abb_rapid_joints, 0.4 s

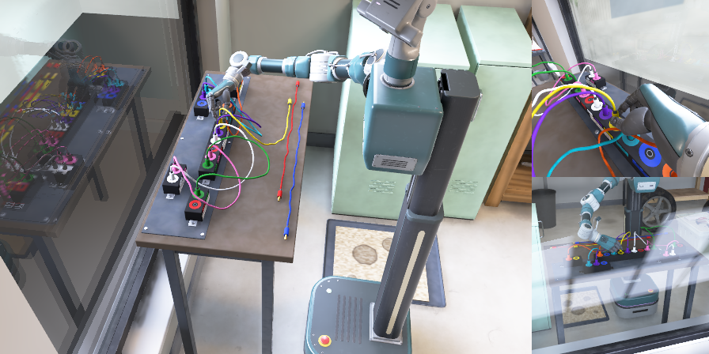R joints 44 48 -38 47 124 -76 -46, 583 -306 73, -21 67 -72, 85 49 21, 0, tips 21 38 125, 16 59 126, 6 45 63, -10 43 55, -22 42 51. Torso joints 742. Base. Camera 196 1061 1120, 12 -72 -69, -99 -16 0
MoveAbsJ [44.5,48.0,-38.1,46.9,124.1,-76.2,-45.7], vmax, fine, tool0;
g_MoveTo 0.0;
Set_thumb [20.6,38.0,124.8];
Set_index [15.6,59.0,126.0];
Set_middle [6.1,44.8,62.8];
Set_ring [-10.0,43.3,55.5];
Set_little [-21.9,41.8,50.8];
Set_torso [742.0];
Set_base [0.0,0.0,0.0];

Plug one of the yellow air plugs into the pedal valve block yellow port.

MoveAbsJ [44.7,46.8,-38.2,44.4,123.9,-77.0,-47.2], vmax, fine, tool0;
Set_thumb [19.7,71.6,107.9];
Set_index [22.6,24.9,108.0];
Set_middle [6.1,44.9,63.0];
Set_ring [-9.9,42.9,55.5];
Set_little [-21.5,41.7,51.0];
Set_base [0.1,0.0,0.0];
